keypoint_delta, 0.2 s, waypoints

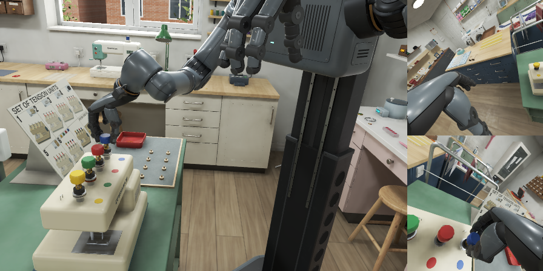R -242 347 756, 0 100 -1, -93 0 37, 24, tips 17 24 124, 25 65 126, 6 64 125, -13 42 58. L 82 57 392, 0 100 0, 78 0 62, 96, tips 17 13 122, 29 -106 123, 6 -107 125, -18 -107 121. Camera 597, 2 40 92, 100 -6 0

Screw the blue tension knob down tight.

R502500499504501505493500500t500497499i500502500m500502500r500500500 L500499501
